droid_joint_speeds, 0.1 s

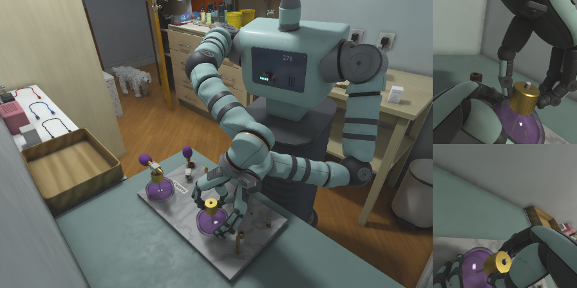R joints 106 2 -98 51 117 -115 164, 552 55 100, -2 -1 -100, 56 -83 0, 28, tips 12 19 104, 18 60 105, 4 58 105. L joints 29 19 -41 106 -1 -82 151, 552 63 48, 65 -54 -53, -64 -77 1, 78, tips 13 13 102, 18 -77 106, 4 -78 106. Torso joints 225. Base. Camera 897 349 591, -65 -51 -57, -59 81 -4

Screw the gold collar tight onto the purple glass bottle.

[-0.04, 0.47, 0.12, 0.90, -0.75, 0.52, -0.72, 0.62, 0.000, -0.011, 0.000, 0.001, 0.022, 0.001, 0.000, 0.011, 0.000, 0.00, 0.00, 0.00, 0.00, 0.00, 0.00, 0.00, 0.23, 0.000, 0.000, 0.000, 0.000, 0.000, 0.000, 0.000, 0.000, 0.000, 0.000, 0.000, 0.000, 0.00]
